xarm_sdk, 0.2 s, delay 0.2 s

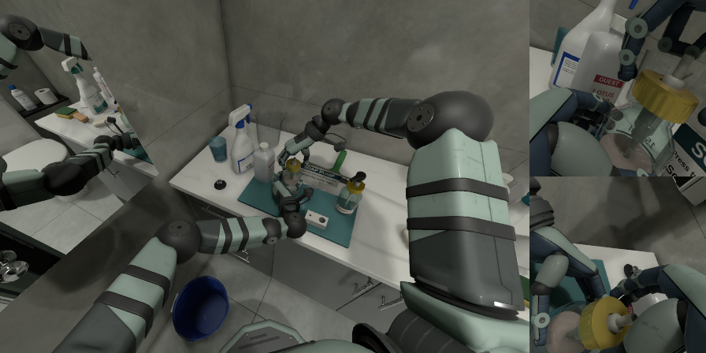R 566 -208 145, 1 -1 -100, 7 100 -1, 55, tips 13 5 104, 20 73 105, 5 74 106, -8 34 55. L 563 -203 82, 69 -68 -25, -70 -71 0, 60, tips 15 -5 105, 18 -77 105, 4 -77 105, -10 -76 102. Base. Head -12 48. Camera 131 -18 607, 65 -14 -75, -21 -98 0
right.set_servo_cartesian([566.3, -207.9, 145.0, -179.5, 0.5, 175.9])
right.set_gripper_position(584)
right.move_thumb(12.6, 5.3, 104.4)
right.move_index(19.6, 73.0, 105.2)
right.move_middle(5.4, 73.8, 105.5)
right.move_ring(-8.1, 34.2, 55.1)
left.set_servo_cartesian([563.1, -203.1, 81.5, -179.7, -75.3, -45.0])
left.set_gripper_position(632)
left.move_thumb(14.8, -4.5, 104.5)
left.move_index(18.3, -76.7, 104.8)
left.move_middle(4.2, -77.4, 105.0)
left.move_ring(-9.8, -76.3, 101.9)
base.move(0.0, 0.0, 0.0)
head.move(-11.9, 48.1)

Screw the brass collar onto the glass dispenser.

right.set_servo_cartesian([566.5, -208.2, 144.3, -179.6, 0.4, 169.4])
right.set_gripper_position(310)
right.move_thumb(12.7, 13.5, 104.5)
right.move_index(19.6, 65.1, 105.2)
right.move_middle(5.2, 65.6, 105.1)
right.move_ring(-8.2, 34.3, 54.7)
left.set_servo_cartesian([563.2, -203.0, 79.2, -180.6, -75.2, -44.1])
left.set_gripper_position(479)
left.move_thumb(17.0, -50.5, 90.5)
left.move_index(17.0, -48.9, 101.1)
left.move_middle(3.9, -62.7, 103.2)
left.move_ring(-9.9, -70.9, 102.1)
base.move(0.1, 0.0, 0.0)
